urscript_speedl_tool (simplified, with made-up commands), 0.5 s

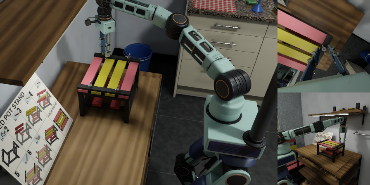R -126 844 1344, 0 100 0, -54 0 84, 36. Base. Camera 1064, 3 64 77, 100 -5 0

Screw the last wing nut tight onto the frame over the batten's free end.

speedl(in_tool([0.000, 0.000, 0.001, 0.01, 0.00, -0.01]), a=5)
rq_move(244)
set_base([0.000, 0.000, 0.000])
